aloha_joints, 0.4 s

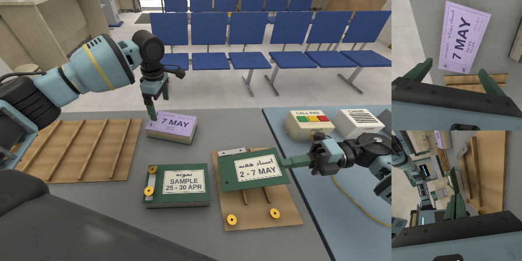R joints 82 44 -65 78 -40 78 -2, 497 -147 96, -31 90 -29, 10 -28 -96, 2. L joints 105 41 -71 81 79 -99 -48, 589 290 125, 0 1 -100, -100 -8 0, 110. Torso joints 403. Base. Head 18 48. Camera 190 24 506, 64 20 -74, 31 -95 0
[1.836, 0.720, -1.246, 1.413, 1.381, -1.734, -0.839, 1.00, 1.437, 0.769, -1.139, 1.366, -0.694, 1.358, -0.040, 0.02, 0.403, 0.000, 0.000, 0.000, 0.311, 0.839]

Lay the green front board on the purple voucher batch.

[1.835, 0.725, -1.245, 1.411, 1.382, -1.736, -0.844, 1.00, 1.496, 0.693, -1.134, 1.370, -0.692, 1.250, 0.064, 0.00, 0.403, 0.000, 0.000, 0.000, 0.311, 0.838]
